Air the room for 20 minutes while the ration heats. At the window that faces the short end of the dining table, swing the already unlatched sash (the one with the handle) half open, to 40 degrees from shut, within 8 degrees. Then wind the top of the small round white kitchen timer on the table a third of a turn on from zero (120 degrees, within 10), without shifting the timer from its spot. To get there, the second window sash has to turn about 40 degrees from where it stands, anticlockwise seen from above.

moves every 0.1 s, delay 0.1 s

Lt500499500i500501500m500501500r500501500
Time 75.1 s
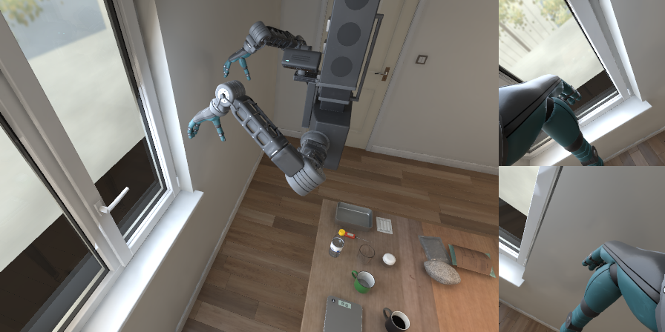C542 R485634561500600499405501531096t515488623i521606624m504606625r487607622e560622620 L461647458499600500595501469096t515512623i521394624m504394625r487393622e544650405

L494503498500499501500t500489501i500512501m500512500r500512500
L483508494500498503500i500513501
L470514489501497505500t500485501i500513500m500512500r500512500
L460518484501496507500t500487500i500512500m500512500r500512500
L455521482501495507500t500487500i500512500m500512500r500512500
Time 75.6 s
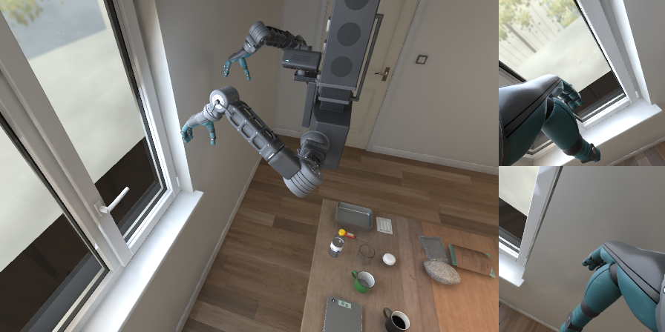C542 R485634561500600499405501531096t515488623i521606624m504606625r487607622e560622620 L452651455494600501596506472075t515498624i521410625m504407625r488407622e543651405

L453522482501494508500t500489500i500511500m500512500r500512500
L453522482501494508500t500496500i500505500m500505500r500505500
L453522482501495509500t500497500i500503500m500505500r500505500
L453521482501495509500t500501500m500501500
L453522482502495509500t500491499i500506499m500503499
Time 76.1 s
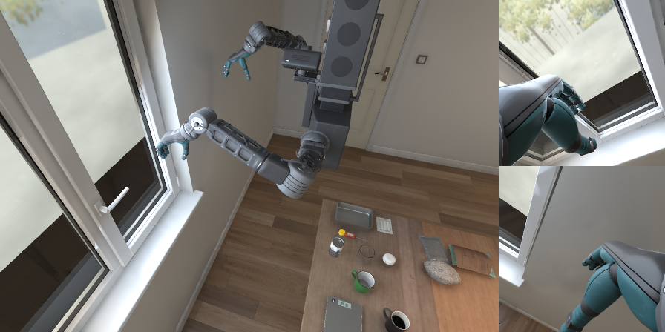C542 R485634561500600499405501531096t515488623i521606624m504606625r487607622e560622620 L427662446481598502596519481051t515486624i521422625m504421625r488420622e537654406

L453521482502494509500t499500500i500501500m500501500
L453522482501494509500t500491499i500504500m500504500
L453521482501495508500t500502500i500497500m500500501
L453521482501495508500i500498500
L456519484501495508500
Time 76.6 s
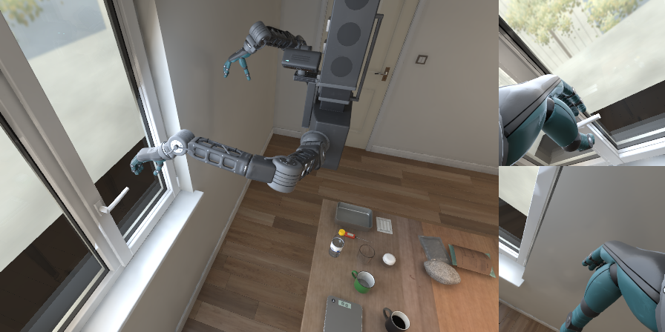C542 R485634561500600499405500531096t515488623i521606624m504606625r487607622e560622620 L402673437467594502594533491043t515481624i521424625m504423626r488422622e528653411

L460518486501495508500
L467514488501496507500m500500499
L475510491500497505500
L485506494500498503500
L493502498
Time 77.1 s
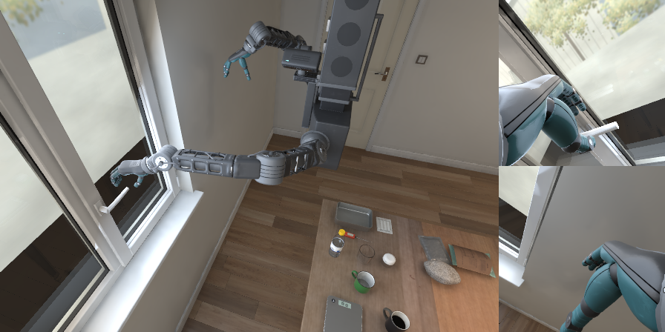C542 R485634561500600499405500531096t515488623i521606624m504606625r487607622e560622620 L384681431457590501590543498047t515484624i521423625m504422625r488422622e517654419

hold
hold
L499501501
L495508502
L491515503
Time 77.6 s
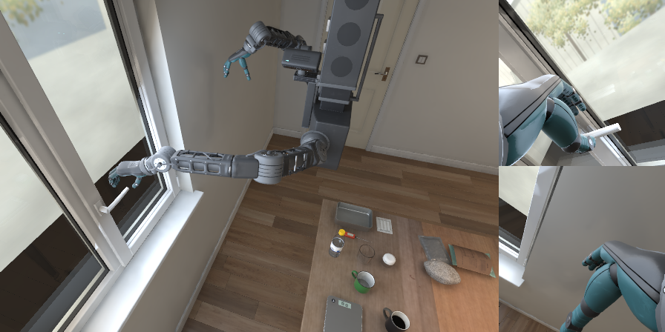C542 R485634561500600499405501531096t515488623i521606624m504606625r487607622e560622620 L383682431457590501590543498047t515484624i521423625m504422625r488422622e515654420

L487522504
L485525504
L484528503
L485527502500501501500
L487523502
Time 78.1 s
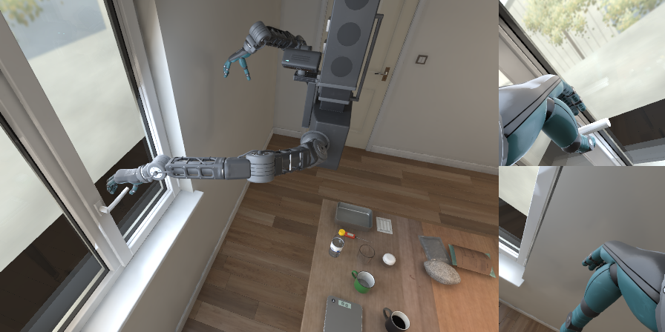C542 R485634561500600499405501531096t515488623i521606624m504606625r487607622e560622620 L375694433457590501590543498047t515484624i521423625m504422625r488422622e509658425

L490519500t500495500i500504500m500504500r500505500
L493513500
L496510500i500505500m500504500r500505500
L498505501t500496500i500504500m500504500r500505500
Li500504500m500504500r500505500
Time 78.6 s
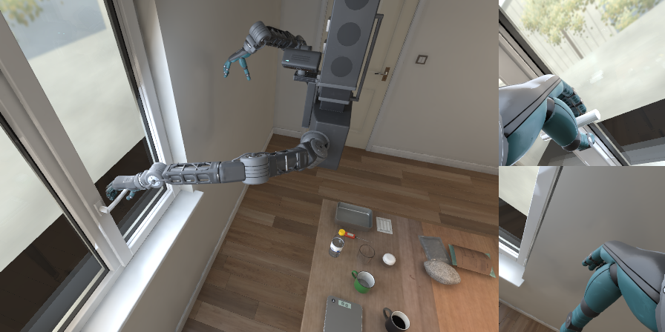C542 R485634561500600499405501531096t515488623i521606624m504606625r487607622e560622620 L371702433456590501590544498038t515479624i521427625m504427625r488427622e504663428

Lt500497500i500504500m500504500r500505500
Lt500497500i500504500m500504500r500505500
Lt500497500i500504500m500504500r500505500
Lt500496500i500504500m500504500r500505500
Lt500496500i500504500m500504500r500505500
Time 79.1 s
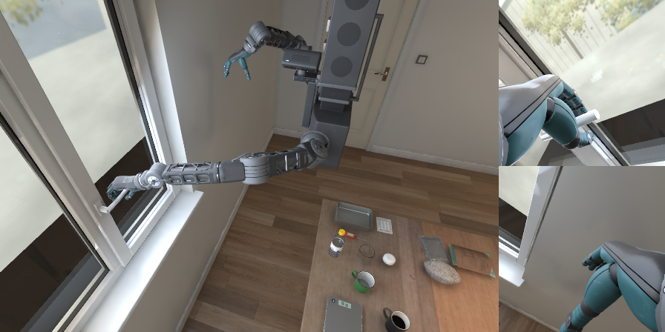C542 R485634561500600499405501531096t515488623i521606624m504606625r487607622e560622620 L371702433456590501590544498027t515475624i521434625m504433625r488435622e504663428

Lt500496500i500504500m500504500r500506500
Lt500496500i500504500m500504500r500500499
Lt500496500i500504500m500504500r500499499
Lt500496500i500504500m500504500
L502500499500499500500t500496500i500505500m500504500
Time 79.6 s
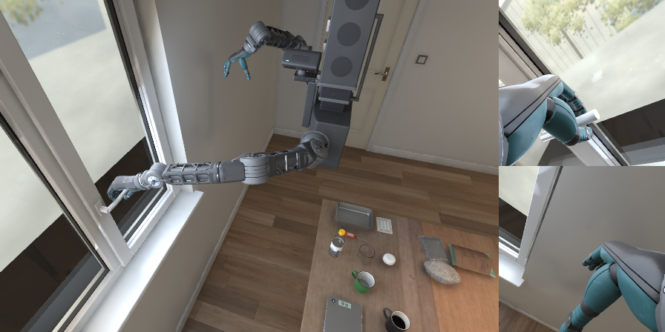C542 R485634561500600499405501531096t515488623i521606624m504606625r487607622e560622620 L371702433456590501590544498015t515469624i521440625m504439625r487436621e504663428

L507499498500497500500t500496500i500505500m500504500
L515499498500495500500t499496500i500505500m500504500
L525500496500493500500t499496500i500505500m499500500r500502499
L532500495500491500500t500496500i500501500r500503499e525468490
L534501496500490499500t500496500m500500499e527478486
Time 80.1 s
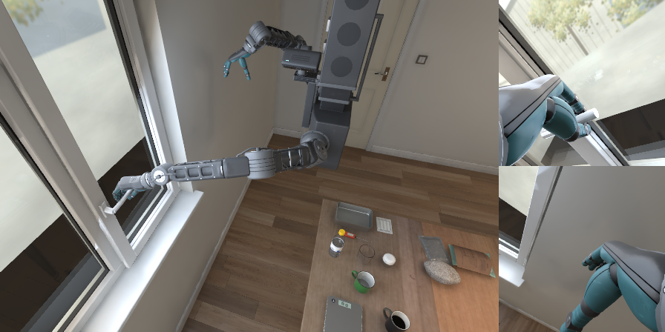C542 R485634561500600499405500531096t515488623i521606624m504606625r487607622e560622620 L379702432456590498590544504005t515463624i521445626m504442626r487433622e509656426

L532500497500491499500t501496498i500505498m501502499
L533500499500490500500t502482493i499512496m501506498r501504499
L539500501500488500500t504471486i498519492m501509496r501506498
L545499504500487500500t504472486i498519491m500509496
L547498506500487500500t504470484i497520490m500508496r500507498
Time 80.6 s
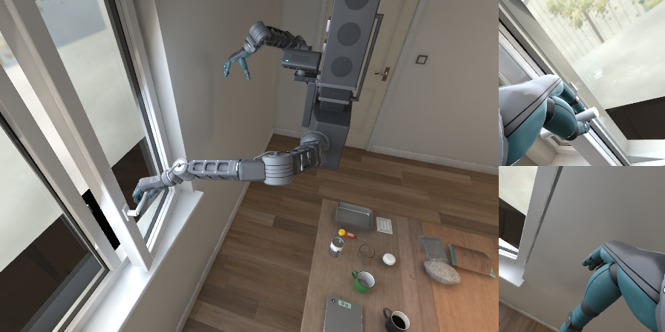C542 R485634561500600499405501531096t515488623i521606624m504606625r487607622e560622620 L398703430458590490587544522000t515458623i523448625m505446624r488434622e523651415

L547497509500487500500t504475487i496517491m500505497e526503484
L546496511500486500500t505472485i497519490m500505497r500506498e522496491
L546496513500486500500e518491496
L545496515499486500500t507473486e515488499
L542495516499487499500m501505498e510486502
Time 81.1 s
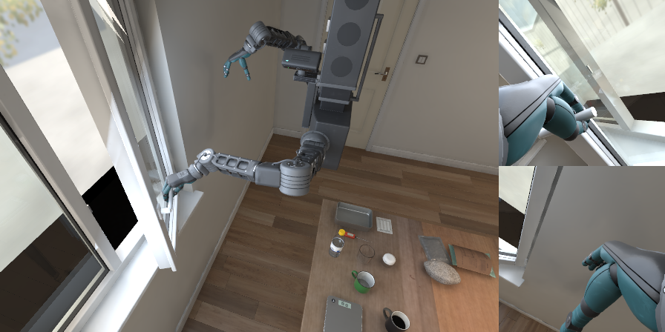C542 R485634561500600499405501531096t515488623i521606624m504606625r487607622e560622620 L422703434461590480579544542000t513457622i520449624m504447623r487436621e536653407

L536495515500488499500e506487504
L529495514500490499500e502489505
L520495510499493500500e500491505
L512495507499495500500
L504495503
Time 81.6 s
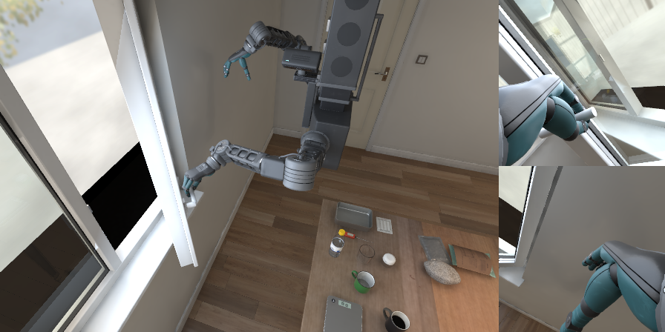C542 R485635561500600499405501531096t515488623i521606624m504606625r487607622e560622620 L439704440465590473571544555000t513458622i520449624m505448623r487437621e540648408

Lt508472485m500504498
hold
hold
Lt505483493i499512495m500502499r500503499
Lt501497499i500502499m500501500r500501500
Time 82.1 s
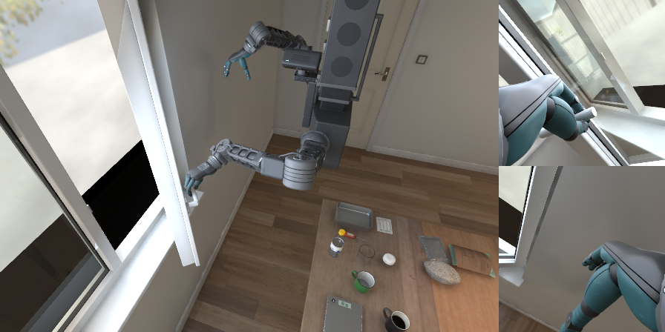C542 R485635561500600499405501531096t515488623i521606624m504606625r487607622e560622620 L440704441465590473570544556000t513458622i520449624m504448623r487436621e540648408

Lt500502500i500498500m500498500r500498500
Lt500503500i501496500m500496500r500496500
Lt501506500i500489501m500491500r500492500
Lt503513500i500484501m500485500r500488500
Lt504514500i500487501m500486501r500493500
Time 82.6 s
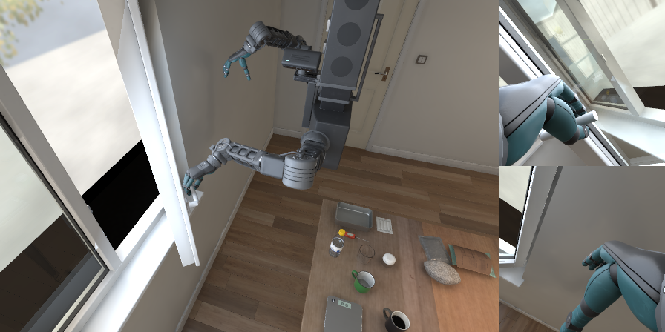C542 R485634561500600499405501531096t515488623i521606624m504606625r487607622e560622620 L439702441465590473570544556011t512467624i520442625m504441624r487430622e539647408

Lm500492501r501500500
Lt501503501r500505500
L501501500t499498501r500505500
L502498501501500499500t499506501i500490500m500491501r500494500
L504490503502500497500r500492500
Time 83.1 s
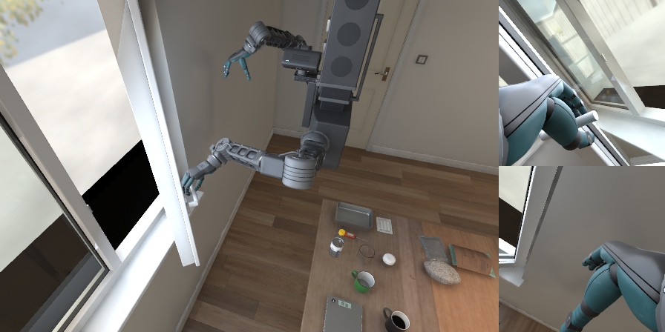C542 R485635561500600499405501531096t515488623i521606624m504606625r487607622e560622620 L439702441466590473570544556032t515477624i521431626m504430625r487429622e539647408

L508481505504500495500
L514476507506499492500
L520477508508498491500
L525485506509497490500
L527493504509496490500
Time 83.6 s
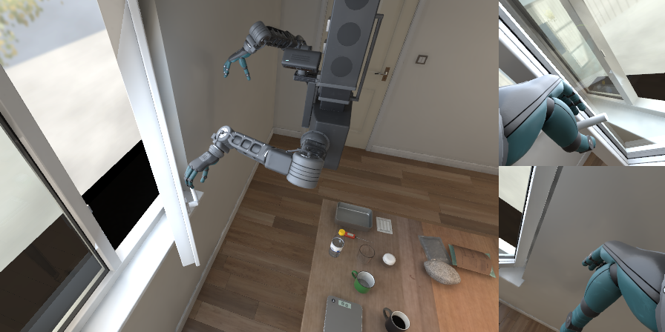C542 R485634561500600499405501531096t515488623i521606624m504606625r487607622e560622620 L447693444477596481573530561048t515484625i521422625m504421626r487421622e544645408

L525498503508496490500e511500497
L519500502506497492500e509498499
L510500501e505499499
hold
hold
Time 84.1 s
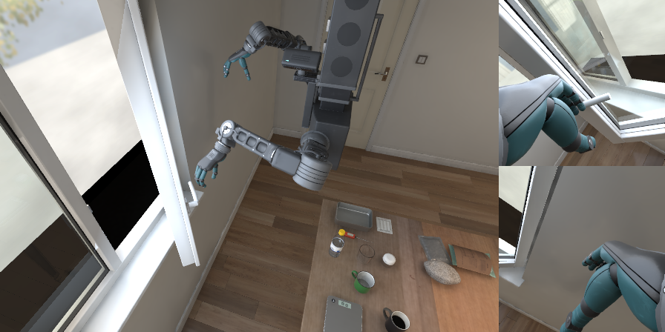C542 R485634561500600499405501531096t515488623i521606624m504606625r487607622e560622620 L457692446490599491573514567048t515484625i521422625m504421626r487421622e549646406

hold
B500500501
B500500504
B500500510
B500500516
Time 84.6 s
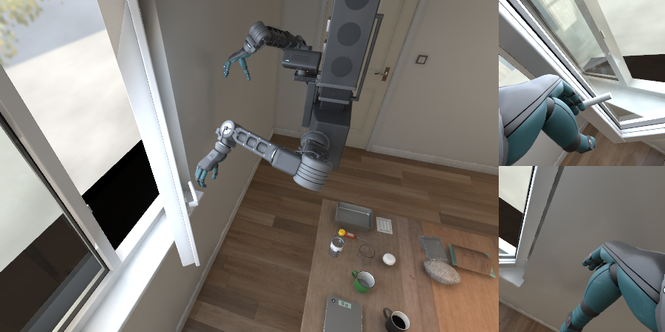C542 R484634560500600499405501530096t515488623i521606624m504606625r487607622e559622620 L457692445490599490572514567048t515484625i521422625m504421626r487421622e550646406

B500500522
B500500528
B500500534
B500500540
B500500545
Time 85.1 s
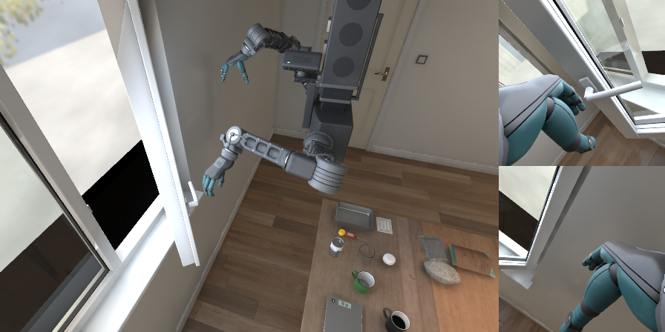C542 R482634549500600500402501520096t515488623i521606624m504606625r487607622e552622616 L467692431491599490566514574048t515484625i521422625m504421626r487421622e561646403

B500500550
B500500554
B500500559
B500500564
B500500568
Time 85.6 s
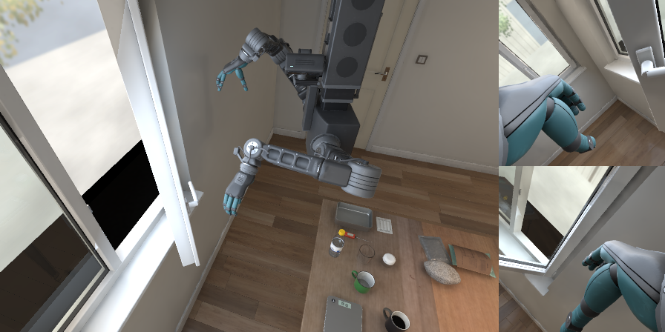C542 R481634527501600500400501501096t515488623i521606624m504606625r487607622e537622606 L489692408493599488550514586048t515484625i521422625m504421626r487421622e585646398

B500500572
B500500575
B500500579
B500500581
B500500583
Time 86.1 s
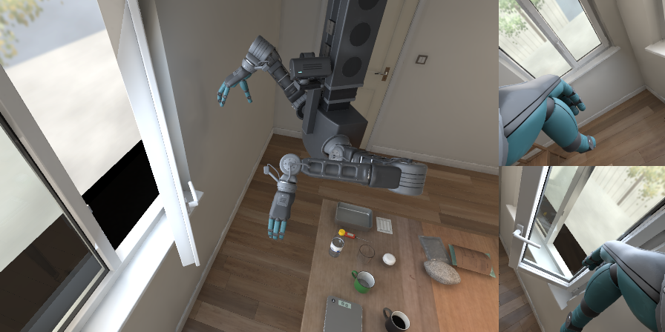C542 R487634496501600500403501474096t515488623i521606624m504606625r487607622e519622588 L526692384496599487525514596048t515484625i521422625m504421626r487421622e621646400

B500500585
B500500587
B500500588
B500500589
B500500589
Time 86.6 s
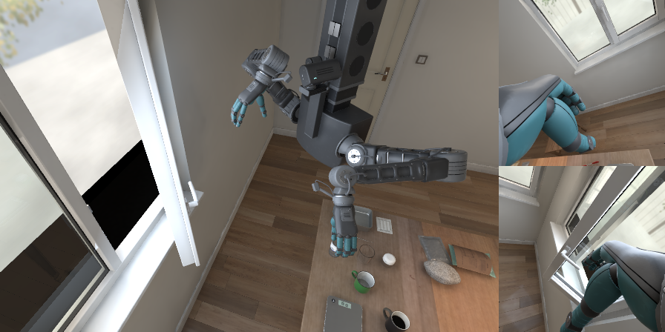C542 R503634464501600500416501445096t515488623i521606624m504606625r487607622e505622562 L575692370501599486494514599048t515484625i521422625m504421626r487421622e660646415

B500500588
B500500588
B500500587
B500500586
B500500584
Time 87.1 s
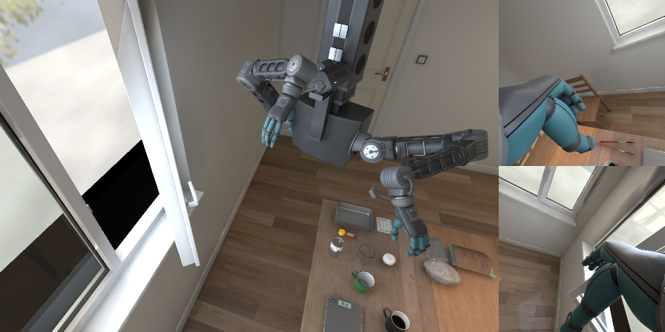C542 R530634438501600500438501421096t515488623i521606624m504606625r487607622e501622532 L628692372505599487463514592048t515484625i521422625m504421626r487421622e694646442

B500500582
B500500579
B500500576
B500500573
B500500569
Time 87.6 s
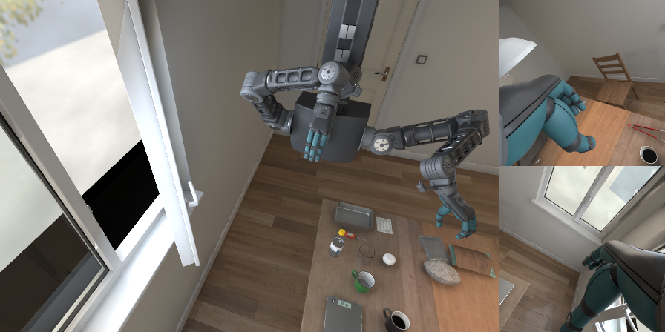C542 R559634423500600500463501407096t515488623i521606624m504606625r487607622e505622504 L673692388509599489438514577048t515484625i521422625m504421626r487421622e716646474

B500500565
B500500561
B500500556
B500500551
B500500546
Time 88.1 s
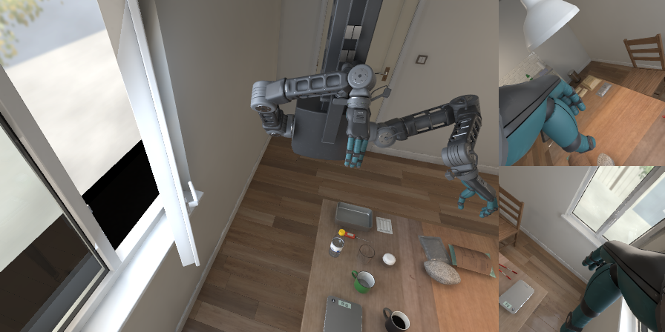C542 R585634418500600501485501401096t515488623i521606624m504606625r487607622e514622484 L703692409511599491422514561048t515484625i521422625m504421626r487421622e726646504

B500500541
B500500535
B500500530
B500500524
B500500518
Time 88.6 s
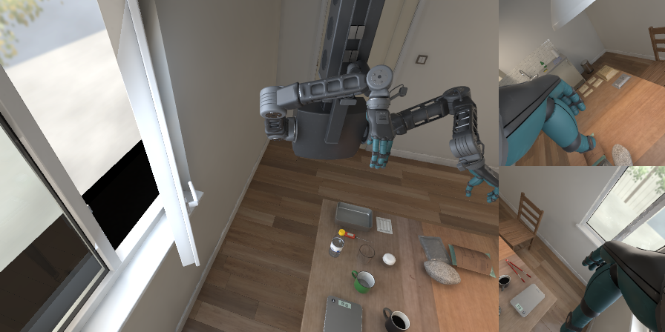C542 R600634417500600501499501400096t515488623i521606624m504606625r487607622e521622472 L718692424512599493415514550048t515484625i521422625m504421626r487421622e729646523

B500500512
hold
hold
hold
hold
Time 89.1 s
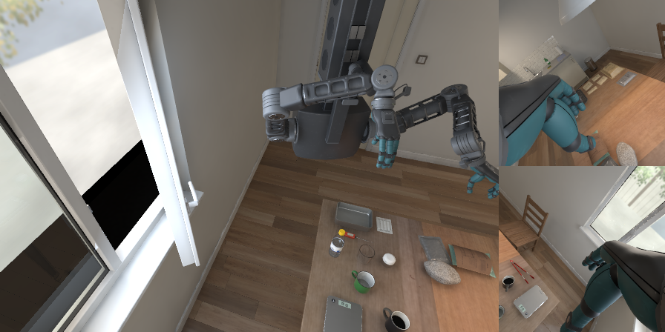C542 R603634417500600501501501400096t515488623i521606624m504606625r487607622e524622470 L721692428512599493413514548048t515484625i521422625m504421626r487421622e729646528

L501514498
L502529495500501500500
L501544495501501501500
L500552496501502501500
L497557498501502501500e508516489
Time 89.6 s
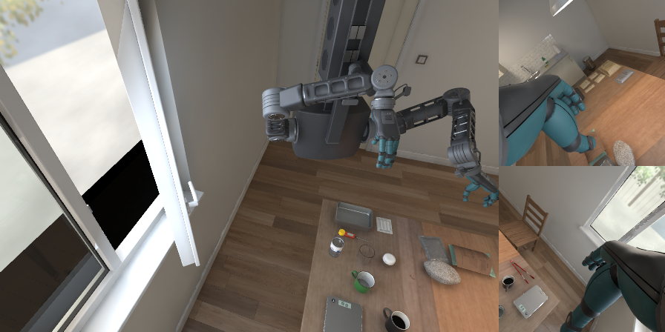C542 R603634417500600501501501400096t515488623i521606624m504606625r487607622e523622470 L722705426511599494414513549048t515484625i521422625m504421626r487421622e731649526

L495557500500502502500e507515489
L493557504500502502500e507517490
L491556507501503502500e507520490
L488556509501503502500e507522490
L487554511501503502500
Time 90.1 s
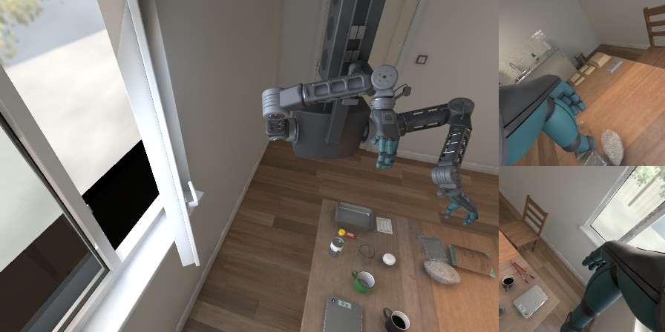C542 R603634417500600501501501400096t515488623i521606624m504606625r487607622e523622470 L718735428508600495416509553048t515484625i521422625m504421626r487421622e735658520

L486554513501503502500
L484553514501503502500
L483553516501503502500
L483552517501503502500
L483551518501503502500
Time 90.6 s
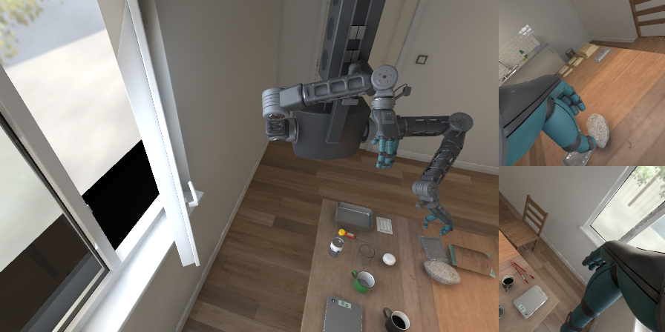C542 R603634417500600501501501400096t515488623i521606624m504606625r487607622e523622470 L710764435504600497418505557048t515484625i521422625m504421626r487421622e738674516

L483551518501503502500
L483551518501503501500
L483552518501502501500
L482552518501502501500
L484552517501502501500
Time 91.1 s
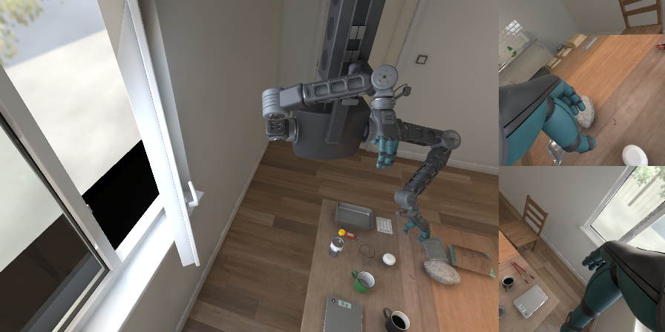C542 R603634417500600501501501400096t515488623i521606624m504606625r487607622e523622470 L702791445502600499421502561048t515484625i521422625m504421626r487421622e738698519

L485553516501502501500
L486553515501502501500
L487548513
L490542510
L494533507
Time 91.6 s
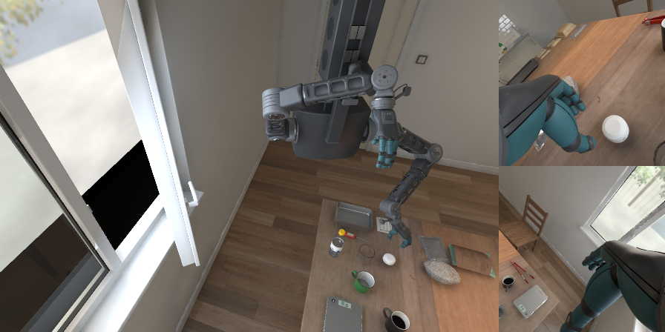C542 R603634417500600501501501400096t515488623i521606624m504606625r487607622e523622470 L694817452500600500423500564048t515484625i521422625m504421626r487421622e730721525

L496524506
L498513503
hold
hold
hold
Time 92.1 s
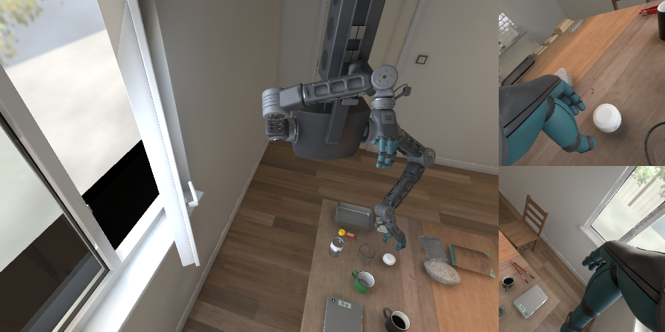C542 R603634417500600501501501400096t515488623i521606624m504606625r487607622e523622470 L693826454500600500423500564048t515484625i521422625m504421626r487421622e726729527

hold
L501505494t500498500m500501500r500503500
L502510488t501493499i500504499m500502499
L501514483t500498500i500503500m500503500
L502516483t501493499i500504500m500503500
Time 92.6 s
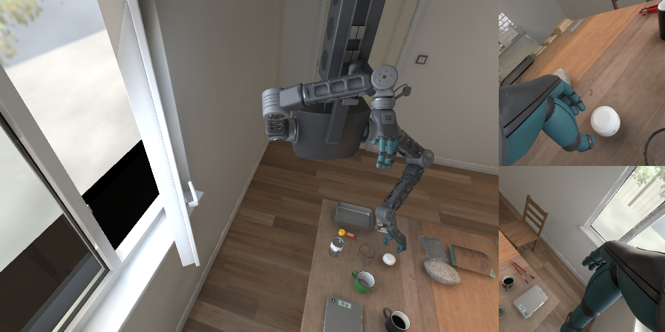C542 R603634417500600501501501400096t515488623i521606624m504606625r487607622e523622470 L693829451500600500423500563043t515481624i521424625m504423625r487424622e724731526

L502519483t500502500i501500500
L502520486
L500517491i500499500
L500514497t500497500i500504500m500504500r500505500
L500511502t500491499m500503499
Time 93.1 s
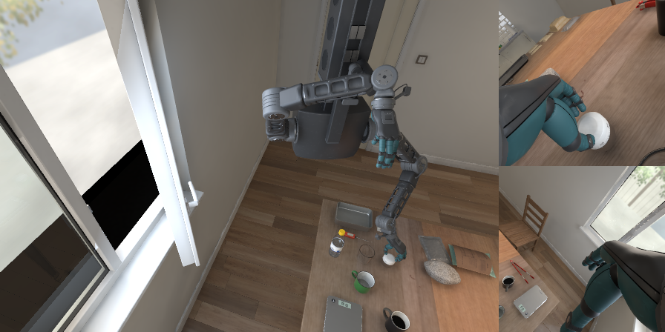C542 R603634417500600501501501400096t515488623i521606624m504606625r487607622e523622470 L694838444500600500423500563042t515481624i521425625m504425625r487424622e718739523

L500510504t500496500m500503500
L498510506t500491499i500504500m500503500
L498513507t501481496i499509498m500506499
Lt502473492i499513497m500509498
Lt502474493i499512497
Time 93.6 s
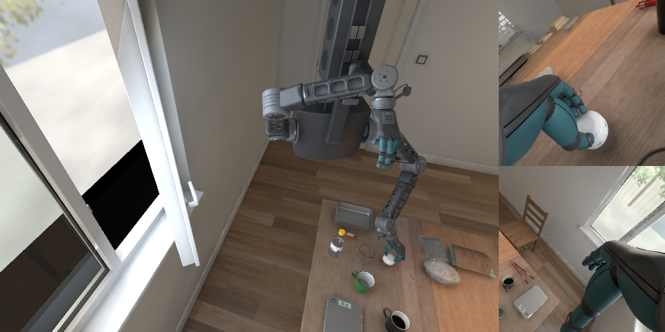C542 R603634417501600500502500400096t515488623i521606624m504606625r487607622e523622470 L694840444500600499423500563035t515479624i521430625m504427625r487429622e717740523

Lt502476494i500510498
Lt502480495i500509498m500507499
L499514507501501500500t502486498i500506499m500504500
L499514507501508500500t501490498i500504499m500503500
L499514508501516500500t501493499i500502500m500502500
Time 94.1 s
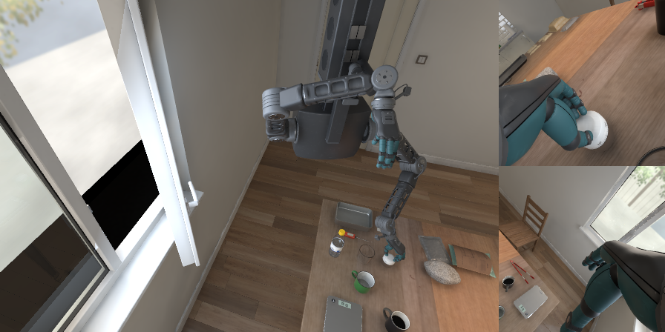C542 R603635417501600500501500400096t515488623i521606624m504606625r487607622e523622470 L694839444500600499424500565030t515475623i520432625m504430624r487429622e717740523

L498514508500524499500t500496500i500501500m500501501
L498514508500530499500t500497500i501500500e512486498
L499515508501533500500t499496500
L499515508501533500500t499496500
L499515509500533500500t499494500i500501500
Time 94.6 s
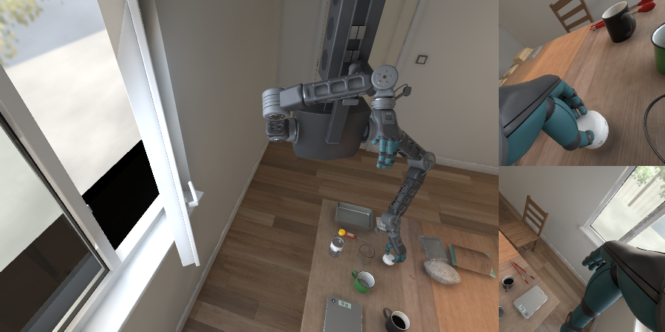C542 R603634417501600500501500400096t515488623i521606624m504606625r487607622e523622470 L694839444500600500462500592030t517475623i521432625m503430624r487429622e724731522

L499515509500533500500t499493499i500502500m501501500
L500515509501534500500t499492499m501502500
L500515508501534500500t499493499
L500515508500533500500
L500515508500533500500
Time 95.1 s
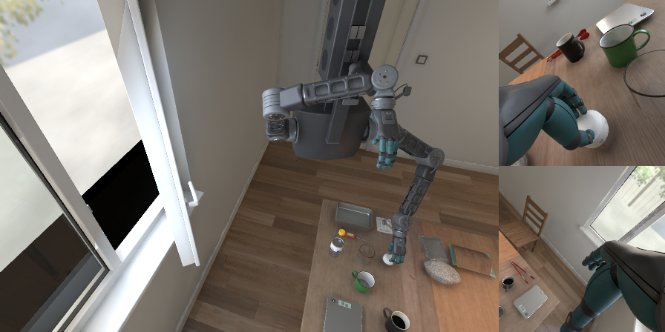C542 R603634417501600500501500400096t515488623i521606624m504606625r487607622e523622470 L694839445500600500520500598030t518474623i521431625m504429624r487429622e729723518

L500515508501534499500
L500515507501534499500
L500515507501534500500t498492499i499505499
L500515507501534500500e492511485
L501515507501534499500
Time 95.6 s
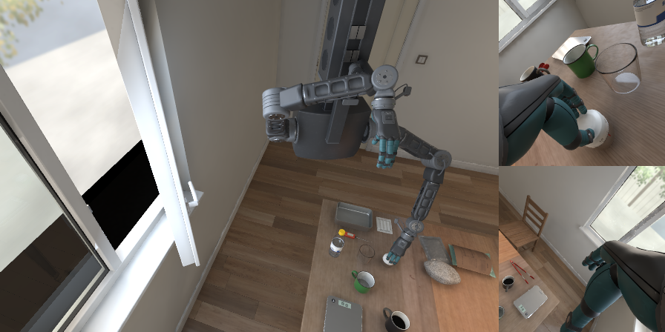C542 R603634417501600500501500400096t515488623i521606624m504606625r487607622e523622470 L694839445500600499571501570030t518474623i521430625m504429624r487429622e730718509

L501515507501532499500
L501515507501528500500
L501515507501522500500
L500515507501513499500
L500515507501506499500
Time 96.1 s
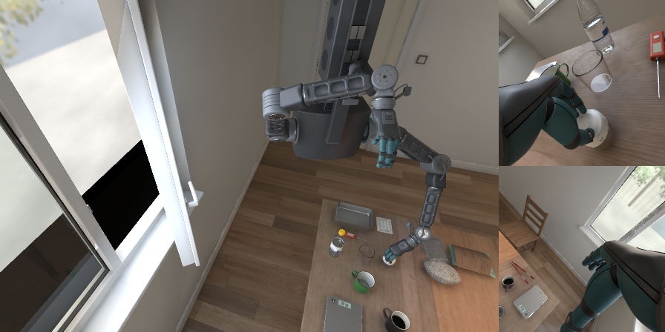C542 R603634417501600500501500400096t515488623i521606624m504606625r487607622e523622470 L694839445499600499595501531030t519473623i521429625m503428624r487429622e728721503

hold
hold
L500511505r500499500
L500507503t497499500i500501500m501499501r500496500
L500503501t497511501i500491501m500491501r500489500
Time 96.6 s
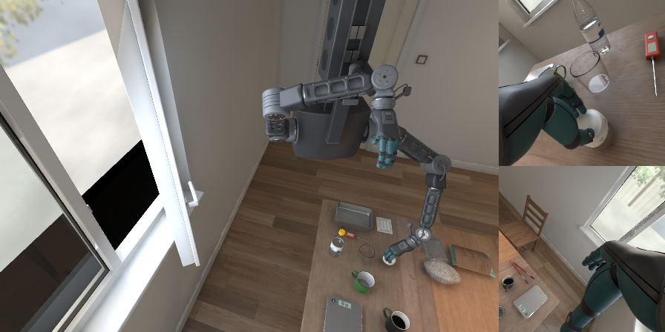C542 R603634417501600500501500400096t515488623i521606624m504606625r487607622e523622470 L694839445500600499596500528030t518473623i521429625m504428624r487428622e727721502

L500498499t497520501i500484500m500487501r500486500
L500492499t499520501i500483500m500486501r500488500
L501484499i500491500m500491500r500493500
L504477501
L506472502t500501500
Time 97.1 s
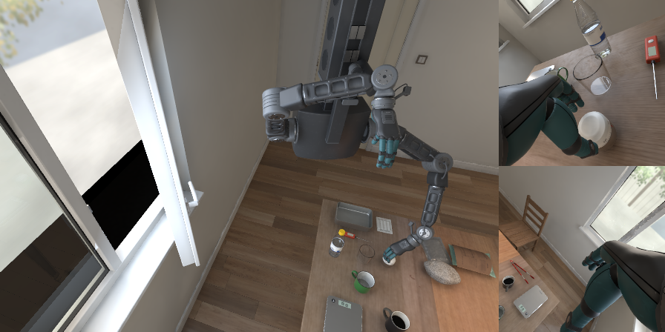C542 R603634417500600501502501400096t515488623i521606624m504606625r487607622e524622470 L694835445500600500596500528066t515493625i521412625m504413625r487413622e729718502

L510470504
L512472504
L512478503
L509485503
L505492502
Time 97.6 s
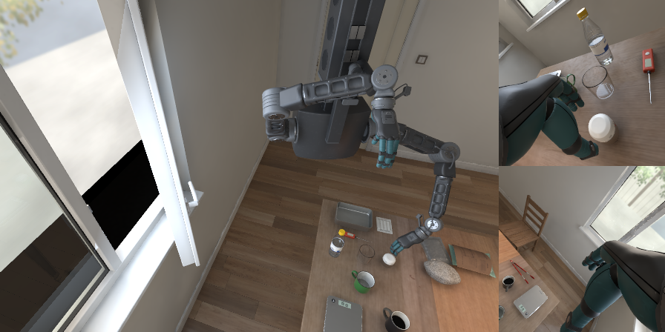C542 R603634417500600501501501400096t515488623i521606624m504606625r487607622e523622470 L700821447501600500596500528067t515494624i521412626m504412625r487412622e734707507

hold
hold
hold
hold
hold
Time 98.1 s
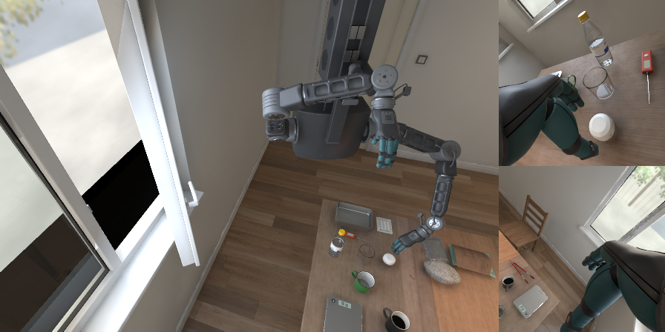C542 R603634417500600501501501400096t515488623i521606624m504606625r487607622e523622470 L700820447500600500596500528067t515494624i521412626m504412625r487412622e735705508

hold
hold
hold
hold
hold
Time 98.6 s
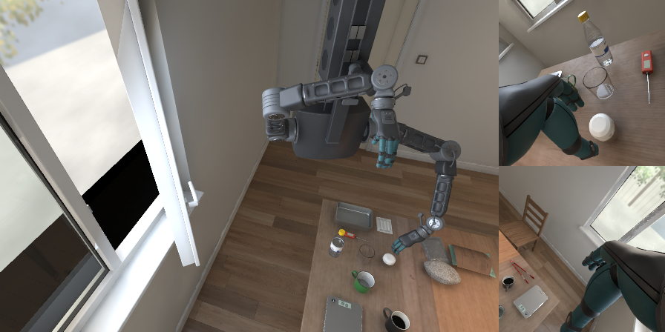C542 R603634417500600501501501400096t515488623i521606624m504606625r487607622e523622470 L700820447500600500596500528067t515494624i521412626m504412625r487412622e735705508

hold
hold
hold
hold
hold
